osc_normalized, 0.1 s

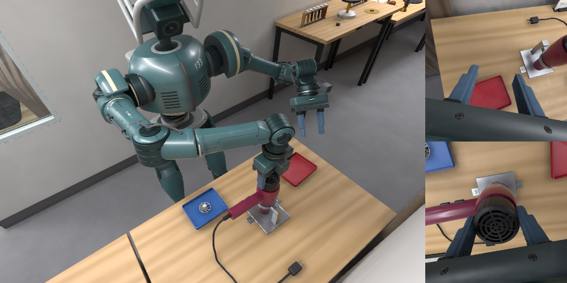R 490 55 197, -1 -1 -100, -5 100 -1, 59. L 454 278 236, 60 -30 -75, -45 -89 0, 52. Base. Camera 766 -289 812, -60 35 -72, 56 82 -7

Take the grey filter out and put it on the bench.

[0.000, -0.002, 0.001, 0.000, -0.003, 0.332, 0.11, 0.000, 0.000, 0.000, 0.000, 0.000, 0.000, 0.06, 0.000, 0.000, 0.000]
